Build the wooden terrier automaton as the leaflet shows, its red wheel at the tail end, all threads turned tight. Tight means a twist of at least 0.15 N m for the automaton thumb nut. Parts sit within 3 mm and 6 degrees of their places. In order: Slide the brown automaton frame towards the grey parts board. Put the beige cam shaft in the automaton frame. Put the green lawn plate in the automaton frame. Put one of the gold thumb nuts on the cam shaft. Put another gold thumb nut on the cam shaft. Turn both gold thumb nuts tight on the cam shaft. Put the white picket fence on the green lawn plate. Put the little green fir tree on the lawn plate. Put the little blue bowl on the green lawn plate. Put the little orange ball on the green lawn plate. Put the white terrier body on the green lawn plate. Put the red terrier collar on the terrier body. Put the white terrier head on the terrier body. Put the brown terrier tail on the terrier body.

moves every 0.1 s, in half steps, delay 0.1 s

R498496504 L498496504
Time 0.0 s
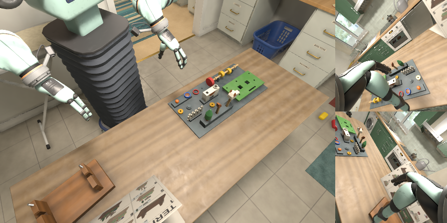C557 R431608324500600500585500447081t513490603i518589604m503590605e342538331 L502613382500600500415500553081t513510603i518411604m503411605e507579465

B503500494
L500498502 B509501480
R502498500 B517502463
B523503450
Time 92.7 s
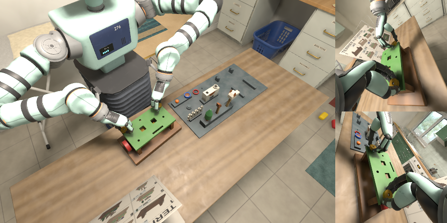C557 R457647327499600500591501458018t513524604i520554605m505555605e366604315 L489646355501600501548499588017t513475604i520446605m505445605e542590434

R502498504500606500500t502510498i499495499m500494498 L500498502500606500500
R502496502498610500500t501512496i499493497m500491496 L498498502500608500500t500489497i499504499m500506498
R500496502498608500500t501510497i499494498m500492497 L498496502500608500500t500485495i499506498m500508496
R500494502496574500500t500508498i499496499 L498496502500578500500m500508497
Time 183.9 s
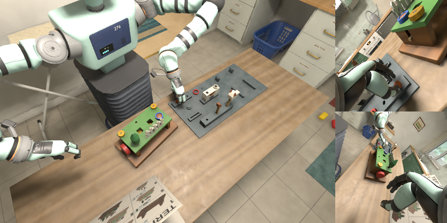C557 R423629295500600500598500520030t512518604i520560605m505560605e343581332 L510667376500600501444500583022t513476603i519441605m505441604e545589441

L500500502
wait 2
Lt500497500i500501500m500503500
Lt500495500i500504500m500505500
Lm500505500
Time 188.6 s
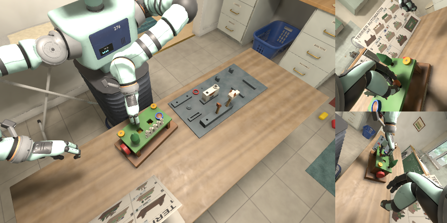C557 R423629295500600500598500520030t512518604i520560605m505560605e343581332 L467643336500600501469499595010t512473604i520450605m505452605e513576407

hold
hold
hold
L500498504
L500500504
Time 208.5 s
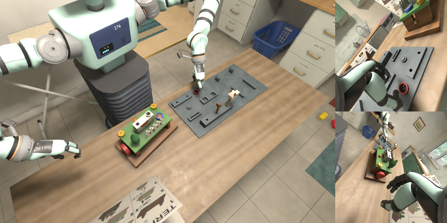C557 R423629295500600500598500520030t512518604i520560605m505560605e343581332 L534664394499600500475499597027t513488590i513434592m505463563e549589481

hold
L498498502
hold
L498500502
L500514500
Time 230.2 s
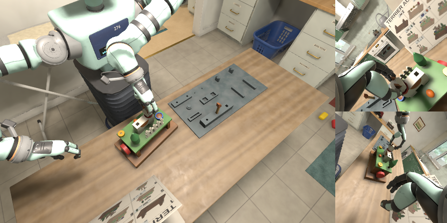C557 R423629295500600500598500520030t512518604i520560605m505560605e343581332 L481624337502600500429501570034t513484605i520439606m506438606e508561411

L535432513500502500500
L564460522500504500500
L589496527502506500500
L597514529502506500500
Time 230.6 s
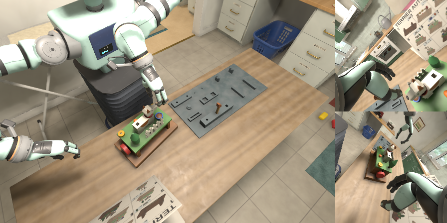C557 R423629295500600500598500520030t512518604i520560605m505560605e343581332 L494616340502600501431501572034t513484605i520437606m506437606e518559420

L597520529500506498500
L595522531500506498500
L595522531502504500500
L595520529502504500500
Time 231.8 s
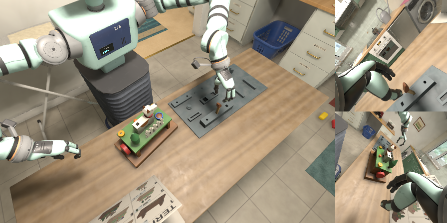C557 R423629295500600500598500520030t512518604i520560605m505560605e343581332 L552636357503600502440500580034t513484605i520437606m506437606e546581449

hold
hold
hold
L498520502500502500500t500497500i500503500m500503500
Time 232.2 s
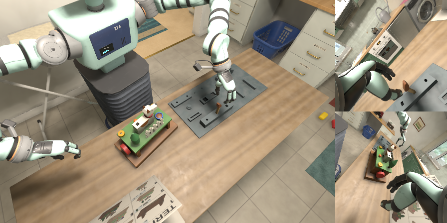C557 R423629295500600500598500520030t512518604i520560605m505560605e343581332 L553637357503600502440500580034t513484605i520437606m506437606e546581449

L498540502500504498500t500494499i500504499m500503499
L498542502t500497500i500503500
L498538502t500499500i500501500m500501500
L498530502
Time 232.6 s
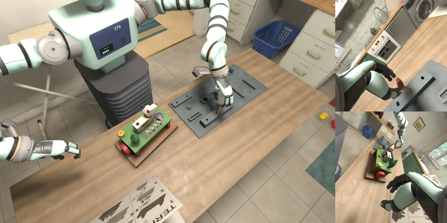C557 R423629295500600500598500520030t512518604i520560605m505560605e343581332 L552646357504600502442500581028t513480604i520440606m506440605e547586448

L498522504
L500510504
hold
hold
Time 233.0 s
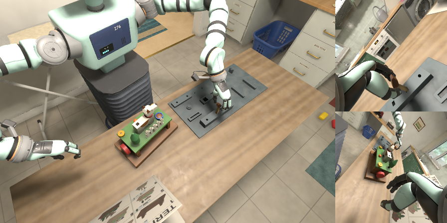C557 R423629295500600500598500520030t512518604i520560605m505560605e343581332 L552649357504600502442500581028t513481604i520440606m506440606e547588447

Lt500498500i500504500m500503500
Lt500496500i500506500m500506500
Lt500496500i500506500
Lt500496500i500506500m500506500
Lt500496500i500506500m500506500
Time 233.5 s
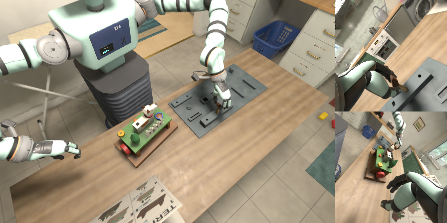C557 R423629295500600500598500520030t512518604i520560605m505560605e343581332 L552649357504600502442500581018t513477604i520447606m506446606e547588447

Lt500496500i500506500m500506500
Lt500496500i500507500m500506500
Lt499500500i500502500m500506500
Lt500495498i499503498m500502498
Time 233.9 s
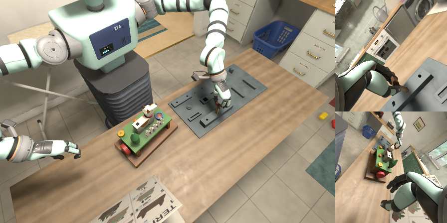C557 R423629295500600500598500520030t512518604i520560605m505560605e343581332 L552649357504600502442500581011t513475605i521452606m506452606e547588447

Lt501489496i498505497m499503497
Lt501484495i498507497m499505496
hold
Lt501487496
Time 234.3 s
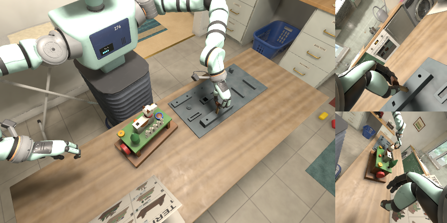C557 R423629295500600500598500520030t512518604i520560605m505560605e343581332 L552649357504600502442500581010t513474604i520452605m505451605e547588447

L498480502
L500462502
L500454504
L496452502e494474499
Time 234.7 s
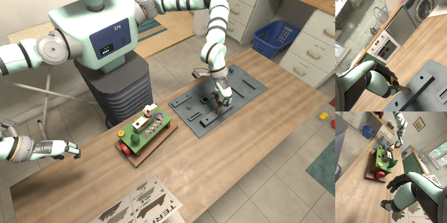C557 R423629295500600500598500520030t512518604i520560605m505560605e343581332 L552643357504600502442501581009t513474604i520452605m505451605e547585448

L480442496500498502500e489466491
L461432488500496502500e486464483
L438432480500496500500e477460468
L421438476500496500500e470456459
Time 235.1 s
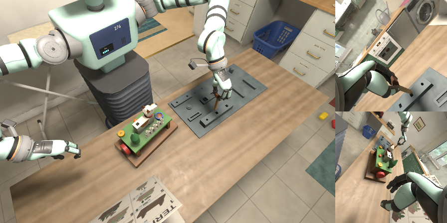C557 R423629295500600500598500520030t512518604i520560605m505560605e343581332 L544630353503600502440500580009t513474604i520452605m505451605e543576445

L415442472498494500500
L415444470498494500500
L413446472500496500500
L413446472500496500500
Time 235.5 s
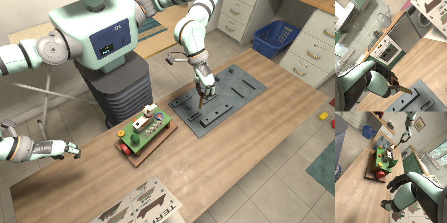C557 R423629295500600500598500520030t512518604i520560605m505560605e343581332 L525618346503600502437501577009t513473604i520452605m505451605e535567435

L413444472498496502500
L415444472498496502500
L415446472498494500500
L413448472498494500500
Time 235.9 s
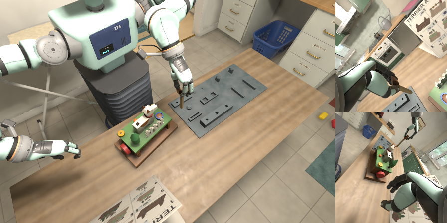C557 R423629295500600500598500520030t512518604i520560605m505560605e343581332 L505606339502600501434501575009t513473604i520452605m505451605e522558424

L411454473498496500500
L409458471500496500500
L407468469500496500500
L407484469498496502500
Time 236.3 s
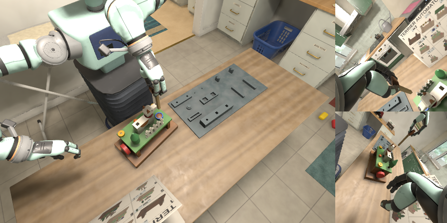C557 R423629295500600500598500520030t512518604i520560605m505560605e343581332 L485597331502600501431501572009t513473604i520452605m505451605e504553415

L419518476496496502500
L438550482496496500500
L467558491498496500500
L490552501
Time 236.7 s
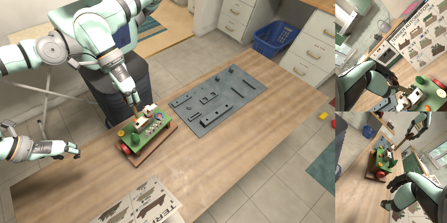C557 R423629295500600500598500520030t512518604i520560605m505560605e343581332 L471606326502600500429501570009t513473604i520452605m505451605e493557407

L500530504
hold
hold
L498496504
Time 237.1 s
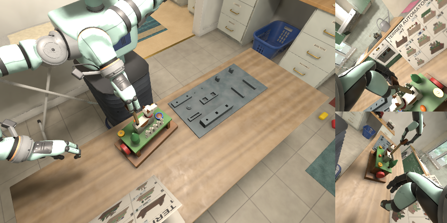C557 R423629295500600500598500520030t512518604i520560605m505560605e343581332 L471610326501600500428501570009t513473604i520452605m505451605e494558406

hold
L502500504500498502500
L504502504499498506500
L504502504499498508500
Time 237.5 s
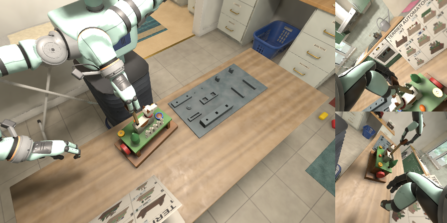C557 R423629295500600500598500520030t512518604i520560605m505560605e343581332 L471611326499600500428500569009t513473604i520452605m505451605e495559407

L504500504499498506500
L504498504
L500498504
hold
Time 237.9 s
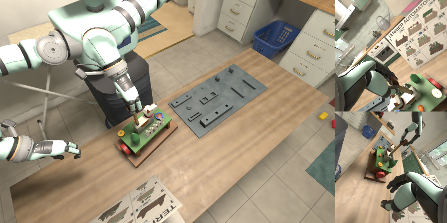C557 R423629295500600500598500520030t512518604i520560605m505560605e343581332 L471611326496600499427498569009t513473604i520452605m505451605e496559407

hold
L502498502
L502500502
L500502504
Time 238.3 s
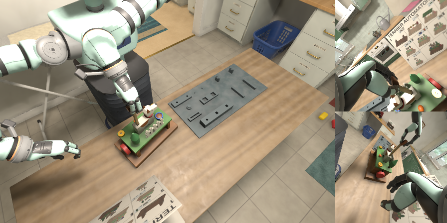C557 R423629295500600500598500520030t512518604i520560605m505560605e343581332 L472612326497600499427498569009t513473604i520452605m505451605e496559407

L500504504
L500504504
L500504504
hold
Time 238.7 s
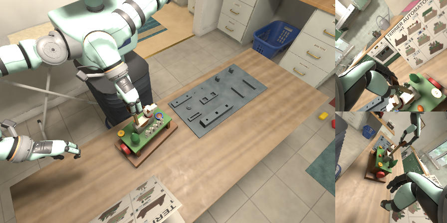C557 R423629295500600500598500520030t512518604i520560605m505560605e343581332 L472613326497600499427498569009t513473604i520452605m505451605e496560406

hold
hold
L498514504
L498532502
L500540502
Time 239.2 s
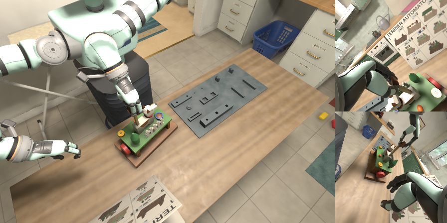C557 R423629295500600500598500520030t512518604i520560605m505560605e343581332 L471616326497600499427498569009t513473604i520452605m505451605e497561405

L500544504500498500500
L500546504
L500544504
L500530504
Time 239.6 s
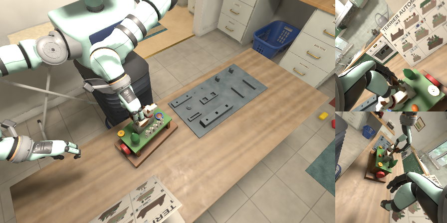C557 R423629295500600500598500520030t512518604i520560605m505560605e343581332 L471627326497600499427498568009t513473604i520452605m505451605e497566403

L500518504
L500508504m500505498
hold
hold
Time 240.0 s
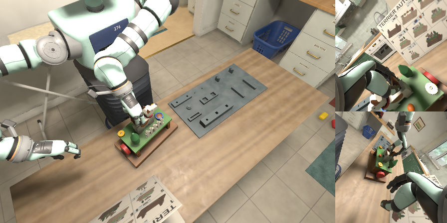C557 R423629295500600500598500520030t512518604i520560605m505560605e343581332 L471631326497600499427498568009t513473604i520452605m505451605e497567403

L500496502500502500500t500490497i499506498m500504498
Lt500497499i500502499m500501499
L500496504500500500500t500501500i500499500m500499500
L500492504t500501500i500498500
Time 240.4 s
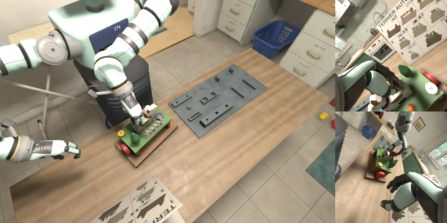C557 R423629295500600500598500520030t512518604i520560605m505560605e343581332 L471631326497600500427498569011t512474604i520451605m506451605e498567403

L500476504t500502500i500498500m500498500
L499456506t500502500i500498500m500498500
L495440513t500506500i500493500m500493500
L492432521t500510500i500488500m500488500
